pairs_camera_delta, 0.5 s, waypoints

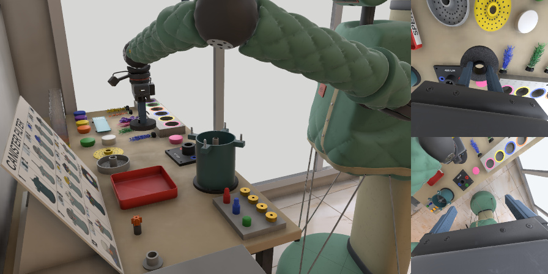R -63 -414 1106, 1 93 36, -2 -36 93, 110. L -209 -64 1150, 1 93 37, -28 -35 89, 31. Base. Camera 481, -1 -93 -37

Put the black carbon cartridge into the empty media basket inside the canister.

R: position x=+0 y=+0 z=-1 | L: position x=+86 y=-35 z=-105 rotation rx=+0.0 ry=+0.1 rz=-0.2 grip=-5 | base forward=+0 left=+0 turn_left=+0.0
